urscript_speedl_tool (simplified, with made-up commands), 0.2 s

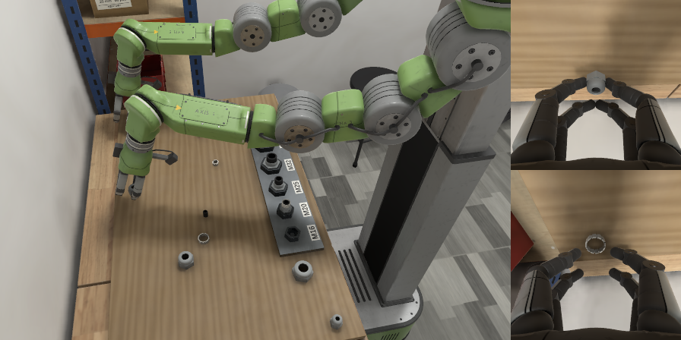R -382 784 981, -29 96 -3, 12 0 -99, 42, tips 18 -28 146, 18 29 146, -18 29 146, -18 -28 146. L -301 761 666, -36 93 -4, 11 0 -99, 22, tips 18 19 147, 18 -19 147, -18 -8 142, -18 7 143. Base. Camera 832, 1 72 69, 100 -1 0

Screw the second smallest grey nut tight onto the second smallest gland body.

right: speedl(in_tool([0.002, 0.002, -0.002, 0.00, 0.00, 0.00]), a=5)
right: rq_move(170)
right: set_thumb([0.000, 0.000, 0.000])
right: set_index([0.000, 0.000, 0.000])
right: set_middle([0.000, 0.000, 0.000])
right: set_ring([0.000, 0.000, 0.000])
left: speedl(in_tool([0.140, 0.046, -0.102, -0.14, -0.01, -0.37]), a=5)
left: rq_move(241)
left: set_thumb([0.000, 0.000, 0.000])
left: set_index([0.000, 0.000, 0.000])
left: set_middle([0.000, 0.000, 0.000])
left: set_ring([0.000, 0.000, 0.000])
set_base([0.000, 0.000, 0.00])
